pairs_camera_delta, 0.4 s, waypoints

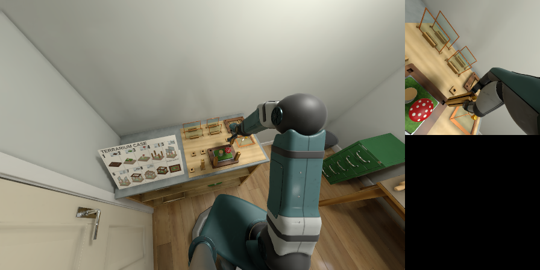R 206 5 889, 19 56 80, -24 -77 59, 7, tips 15 31 124, 16 61 125, 6 45 63. Base. Head 28 56. Camera 1756, 0 -56 -83

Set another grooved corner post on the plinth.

position x=+0 y=+11 z=+15 rotation rx=+0.3 ry=+0.1 rz=-0.4 grip=-7 thumb thumb_x=+1 thumb_y=+10 thumb_z=-3 index index_x=+1 index_y=-10 index_z=-4 middle middle_x=+0 middle_y=+0 middle_z=+0 | head pan=-0.1 tilt=+0.0
